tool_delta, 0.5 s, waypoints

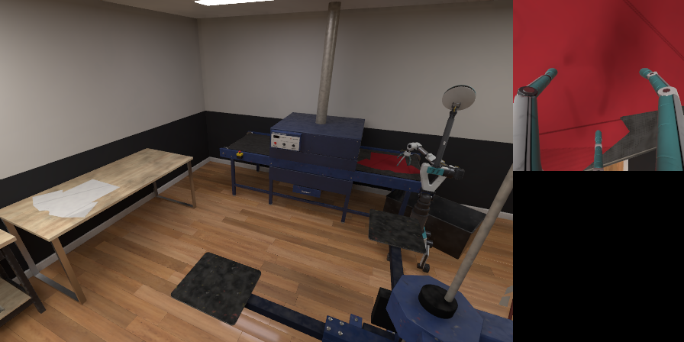R 1972 1345 3016, -3 94 33, 81 -17 57, 175, tips 0 -96 200, 83 48 200, -83 48 200. Base. Camera 2251, 0 44 90, 100 0 0

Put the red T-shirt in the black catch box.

R504501529500502500500i500500500m500500500 B500500500
